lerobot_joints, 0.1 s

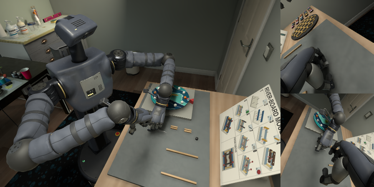R joints 95 31 -78 96 114 -71 -30, 485 -9 183, 0 0 -100, -10 100 0, 28, tips 16 18 106, 16 77 107, 6 44 74, -10 40 66, -21 39 59. L joints 73 58 -82 118 92 -54 -12, 442 130 20, -9 -3 -100, -35 94 0, 23, tips 16 -20 106, 16 -73 108, 6 -44 74, -10 -41 67, -21 -39 60. Torso joints 635. Base. Camera 816 -304 742, -56 53 -64, 72 69 -5
{"right_j1.pos": 94.8, "right_j2.pos": 31.1, "right_j3.pos": -77.9, "right_j4.pos": 96.3, "right_j5.pos": 113.7, "right_j6.pos": -71.4, "right_j7.pos": -30.2, "right_grip.pos": 29, "right_thumb_x.pos": 15.9, "right_thumb_y.pos": 17.6, "right_thumb_z.pos": 106.3, "right_index_x.pos": 16.1, "right_index_y.pos": 76.6, "right_index_z.pos": 107.5, "right_middle_x.pos": 6.0, "right_middle_y.pos": 43.6, "right_middle_z.pos": 74.1, "right_ring_x.pos": -10.0, "right_ring_y.pos": 39.9, "right_ring_z.pos": 65.7, "right_little_x.pos": -21.4, "right_little_y.pos": 39.5, "right_little_z.pos": 59.2, "left_j1.pos": 73.5, "left_j2.pos": 58.4, "left_j3.pos": -81.7, "left_j4.pos": 118.3, "left_j5.pos": 92.3, "left_j6.pos": -53.6, "left_j7.pos": -12.5, "left_grip.pos": 24, "left_thumb_x.pos": 15.9, "left_thumb_y.pos": -20.0, "left_thumb_z.pos": 106.3, "left_index_x.pos": 16.5, "left_index_y.pos": -73.2, "left_index_z.pos": 107.6, "left_middle_x.pos": 6.4, "left_middle_y.pos": -43.7, "left_middle_z.pos": 73.8, "left_ring_x.pos": -9.7, "left_ring_y.pos": -40.6, "left_ring_z.pos": 66.5, "left_little_x.pos": -21.1, "left_little_y.pos": -38.8, "left_little_z.pos": 59.9, "t1.pos": 635.4, "forward.pos": 0.0, "left.pos": 0.0, "turn_left.pos": 0.0}

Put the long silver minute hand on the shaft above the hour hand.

{"right_j1.pos": 94.8, "right_j2.pos": 31.1, "right_j3.pos": -77.9, "right_j4.pos": 96.3, "right_j5.pos": 113.7, "right_j6.pos": -71.4, "right_j7.pos": -30.2, "right_grip.pos": 29, "right_thumb_x.pos": 15.8, "right_thumb_y.pos": 17.2, "right_thumb_z.pos": 106.1, "right_index_x.pos": 16.1, "right_index_y.pos": 76.8, "right_index_z.pos": 107.5, "right_middle_x.pos": 6.1, "right_middle_y.pos": 43.6, "right_middle_z.pos": 74.2, "right_ring_x.pos": -10.0, "right_ring_y.pos": 39.9, "right_ring_z.pos": 65.8, "right_little_x.pos": -21.2, "right_little_y.pos": 39.4, "right_little_z.pos": 59.5, "left_j1.pos": 73.1, "left_j2.pos": 59.4, "left_j3.pos": -81.5, "left_j4.pos": 118.5, "left_j5.pos": 93.0, "left_j6.pos": -53.3, "left_j7.pos": -13.1, "left_grip.pos": 25, "left_thumb_x.pos": 16.0, "left_thumb_y.pos": -19.9, "left_thumb_z.pos": 106.3, "left_index_x.pos": 17.2, "left_index_y.pos": -73.2, "left_index_z.pos": 107.6, "left_middle_x.pos": 6.4, "left_middle_y.pos": -43.7, "left_middle_z.pos": 73.8, "left_ring_x.pos": -9.8, "left_ring_y.pos": -40.6, "left_ring_z.pos": 66.5, "left_little_x.pos": -20.8, "left_little_y.pos": -38.7, "left_little_z.pos": 60.0, "t1.pos": 635.4, "forward.pos": 0.0, "left.pos": 0.0, "turn_left.pos": 0.0}
